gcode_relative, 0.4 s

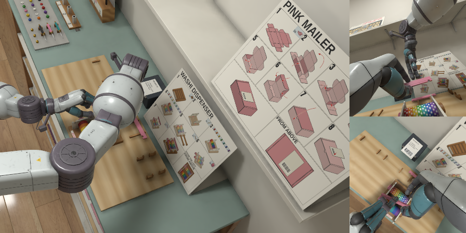R 783 21 180, -65 -4 -76, 75 15 -65, 40, tips 21 28 153, 30 88 155, 6 89 154. L 736 55 149, 76 -27 -58, -63 -13 -76, 5, tips 22 -39 153, 24 -73 155, 9 -56 79. Base. Camera 403 -839 1388, 39 48 -79, 88 -45 16

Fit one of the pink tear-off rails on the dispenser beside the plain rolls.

T1 G91 G1 X-18.1 Y-2.6 Z-23.7 A1.0 B1.6 C1.3 S25.7
T1 M100 (thumb) 0.1 5.9 0.0
T1 M100 (index) 0.0 -7.1 0.0
T1 M100 (middle) 0.0 -6.1 0.0
T2 G91 G1 X0.0 Y0.0 Z0.0 A0.0 B0.0 C0.0 S0.0
